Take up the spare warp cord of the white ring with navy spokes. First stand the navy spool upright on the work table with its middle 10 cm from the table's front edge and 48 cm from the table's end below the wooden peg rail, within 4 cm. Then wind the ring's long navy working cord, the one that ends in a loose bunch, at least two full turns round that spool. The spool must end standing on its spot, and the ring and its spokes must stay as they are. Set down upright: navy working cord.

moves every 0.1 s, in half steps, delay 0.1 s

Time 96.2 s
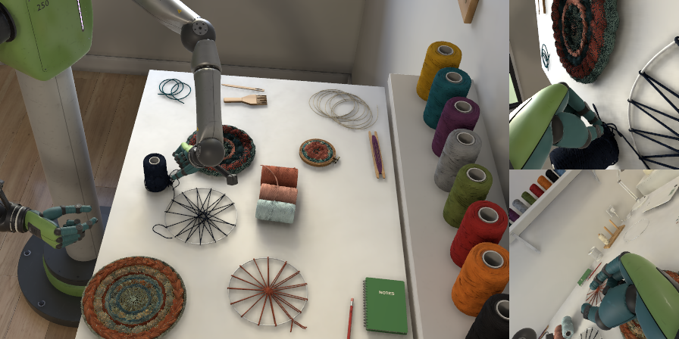C547 R418792485588507548548498412013t515527624i515566625m506544575r490540566l479539559e292753497 L459842563433574492483474405000t515458624i517449626m507455563r490457556l478458551e473760616

R524546551482472515500
R526546550482472515500
R524546551482472515500
R525546553482472515500
R527546552482472515500
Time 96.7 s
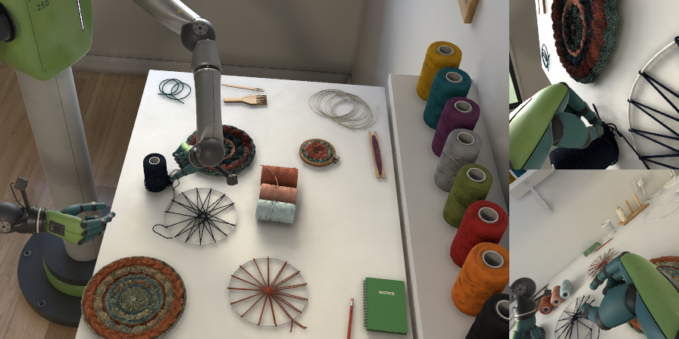C547 R424805500571527566569493428013t515527624i515566625m506544575r490540566l479539559e301755492 L459842563433574492483474405000t515458624i517449626m507455563r490457556l478458551e473760616

R527546552482472515500
R527544552482470515500
R527544554482470515500
R527546554481472516500
R526546556482472515500
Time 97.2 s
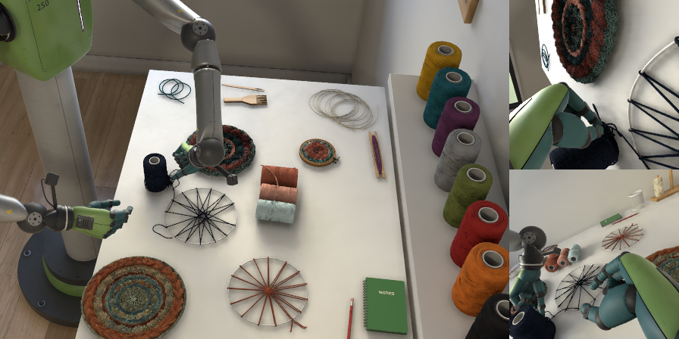C547 R431819516545547576587494451013t515527624i515566625m506544575r490540566l479539559e315757486 L459842563433574492483474405000t515458624i517449626m507455563r490457556l478458551e473760616

R527548558484476515500
R526548561485480512500
R522540556490486508500
R517536549495492504500
R514534546
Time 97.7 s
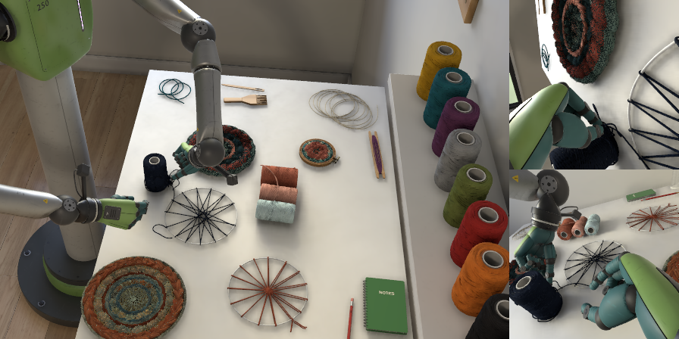C547 R437831532524561576596499471013t515527624i515566625m506544575r490540566l479539559e334758481 L459842563433574492483474405000t515458624i517449626m507455563r490457556l478458551e473760616

R514530546498498501500
R514530546
R512530542
R506518528
R504506509
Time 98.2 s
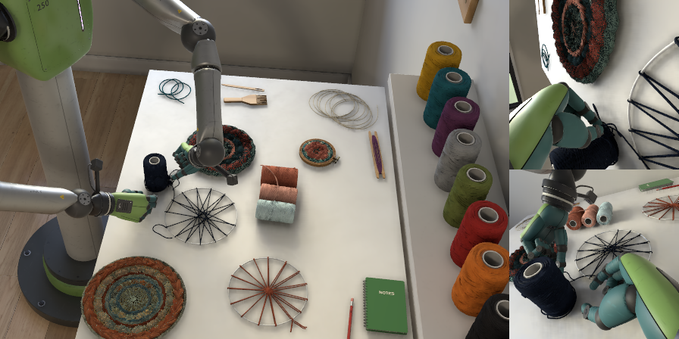C547 R441840544521562576596500473013t515527624i515566625m506544575r490540566l479539559e341767485 L459842563433574492483474405000t515458624i517449626m507455563r490457556l478458551e473760616

hold
hold
R500500506
R501500513
R501502519
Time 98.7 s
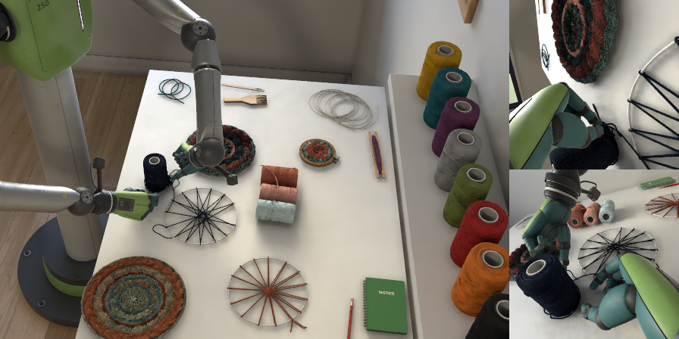C547 R441841546522562575596500473013t515527624i515566625m506544575r490540566l479539559e341768486 L459842563433574492483474405000t515458624i517449626m507455563r490457556l478458551e473760616

R502502521
R503502520
R503500518
R502500516
R502500512
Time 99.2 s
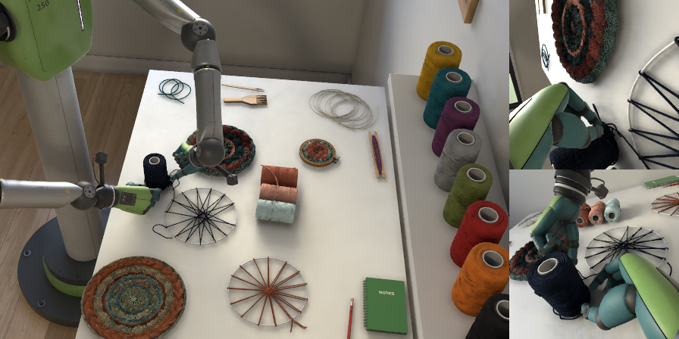C547 R442841551522562575596500473013t515527624i515566625m506544575r490540566l479539559e343770487 L459842563433574492483474405000t515458624i517449626m507455563r490457556l478458551e473760616

R504502509
R504502509
R502500512
R502498512
R503500507
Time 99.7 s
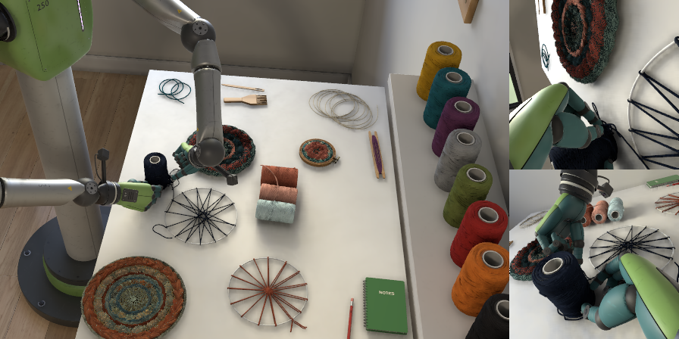C547 R442841554522562575596500473013t515527624i515566625m506544575r490540566l479539559e344771487 L459842563433574492483474405000t515458624i517449626m507455563r490457556l478458551e473760616

hold
hold
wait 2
L499500503504498499500
L497500508510494498500
Rt500501500 L494500511516490498500
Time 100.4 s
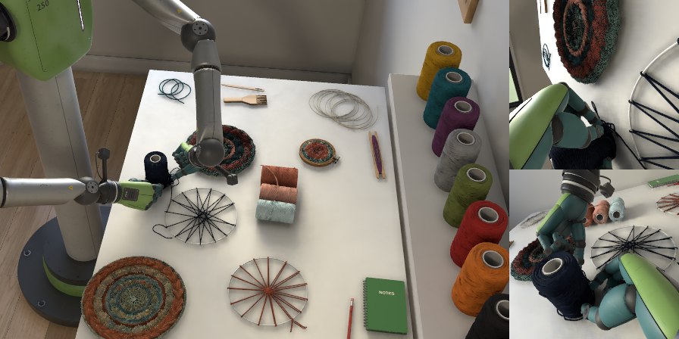C547 R443841555522562575596500473013t515527624i515566625m506544575r490540566l479539559e344772487 L459842563434574493484476404000t515458624i517449626m507455563r490457556l478458551e473760616

L494500513523488498500
L492500514525486497500
L492500514523486498500
L497500508514492499500
L499500503
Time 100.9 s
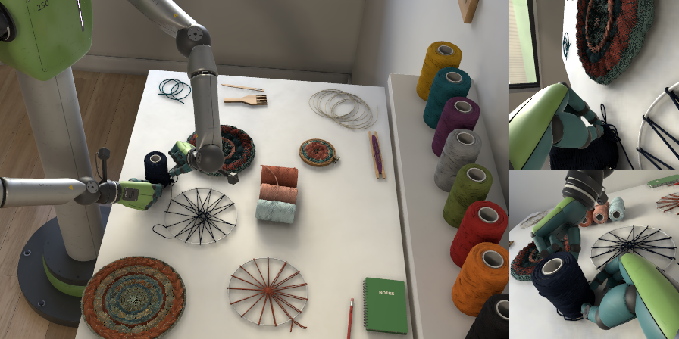C547 R443841555522562575596500473013t515527624i515566625m506544575r490540566l479539559e344771487 L457842567436576500496496400000t515458624i517449626m507455563r490457556l478458551e470762613

hold
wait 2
Lt501494498i501506498m500501503r500501502l500501501
Lt500504499i499496499m500501506r500502506l501501503
Lt500510500i498486501m500501510r500503507l501502507
Lt500511500i498488500m500500509r500501507l500502505
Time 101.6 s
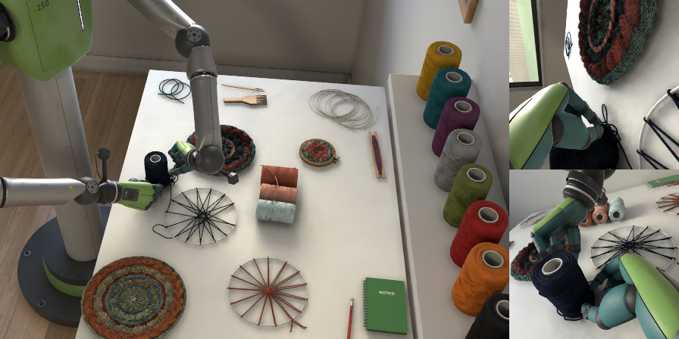C547 R443841555522562575596500473013t515527624i515566625m506544575r490540566l479539559e344772487 L457842567436577500496497400000t514460624i516447625m507456567r490459559l478459553e469763612

Lt501510501i499490500m500500505l500501503
Lt500506500i500498499m500500502r500499503l500500502
Lr500500502
Li500501500
Ll500500502
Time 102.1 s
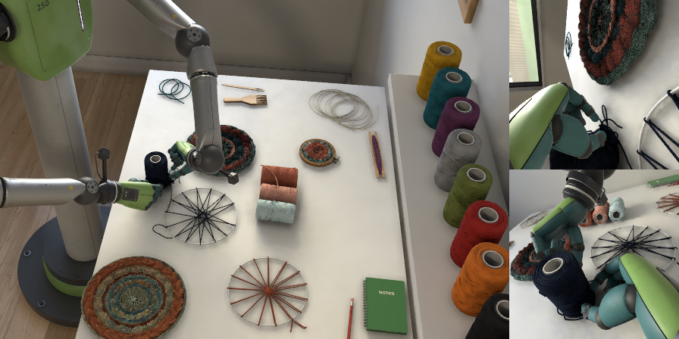C547 R443841555522562575596500473013t515527624i515566625m506544575r490540566l479539559e344771487 L457842567436577500496497400007t516469624i515437625m507456574r490460565l478461558e469763612

Rt500499500 L500500500t499503501
Rt500499500i499500500 L503496501
R500500500t500500501 L508490503
R498498494t500501500 L512482504
R494496485 L516474507t500498500
R493494477 L518454514
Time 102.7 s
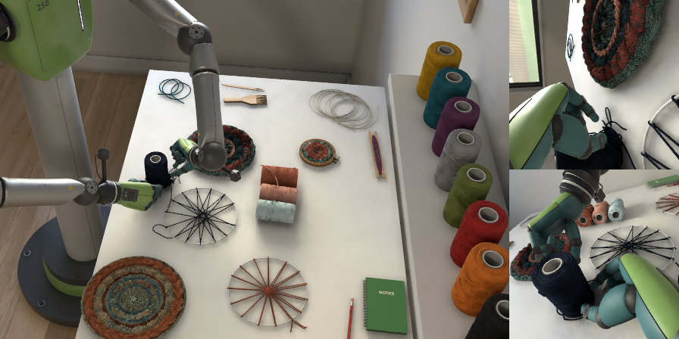C547 R443841554522562575596500473013t515527625i515566625m506544575r490540566l479539559e344771487 L459840568436577500496497400010t515472625i515437625m507456574r490460566l478461560e471761613

R492488469 L521432520
R486470454 L524416523
R482450443 L525408525e540430538
R480436433 L525404525e536422533
R481426428 L525404525e531412529
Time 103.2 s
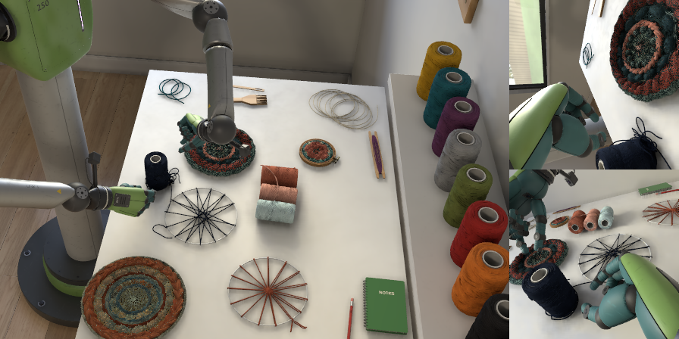C547 R439833542522562575596500473012t515528624i515566625m506544575r490540566l479539559e339762483 L465818574436577500496496400008t515470625i515437625m507456574r490460566l478461560e481749622

R480424431 L523406525e521402522
R480426431502500499500 L523412525e513402516
R478424427 L515444516e505436509
R479430435 L506482504
R489456459
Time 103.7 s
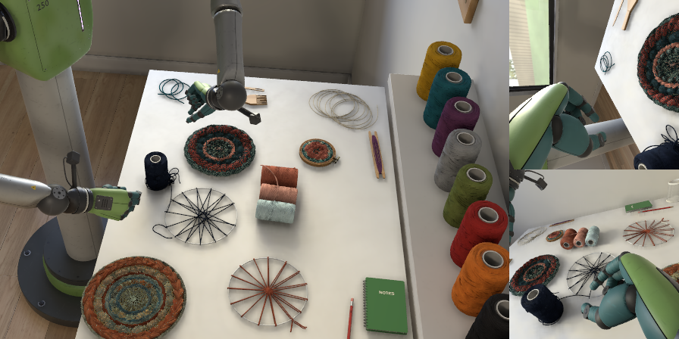C547 R433812522522562575596499472012t515528624i515566625m506544575r490540566l479539559e330740478 L470798579436577500496496400008t515470625i515437625m507456574r490460566l478461560e486726628

R497486486
hold
hold
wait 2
L500500500500498500500
hold
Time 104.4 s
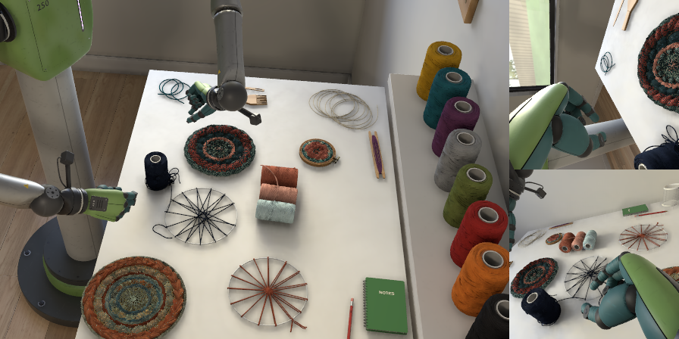C547 R432809519522562576596500472012t515528624i515566625m506544575r490540566l479539559e327735477 L470798579436577500496497400008t515470625i515437625m507456574r490460566l478461560e486726628

hold
hold
hold
hold
hold
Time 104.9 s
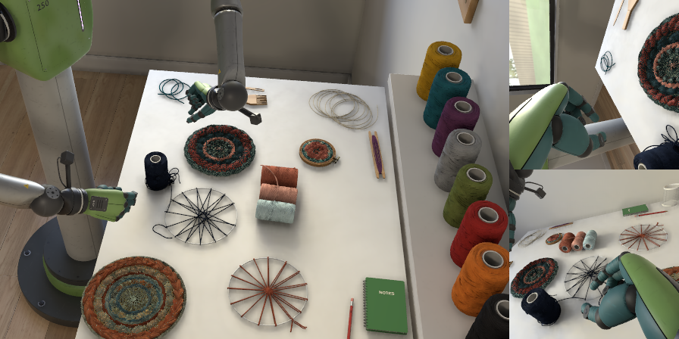C547 R432809519522562576596500472012t515528624i515566625m506544575r490540566l479539559e327736477 L470798579436577500496497400008t515470625i515437625m507456574r490460566l478461560e486726628

hold
hold
hold
hold
hold
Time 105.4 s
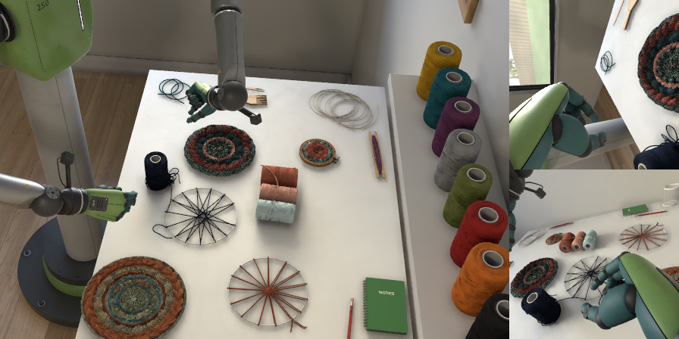C547 R432809519522562576596500472012t515528624i515566625m506544575r490540566l479539559e327736477 L470798579436577500496497400008t515470625i515437625m507456574r490460566l478461560e486726628

done
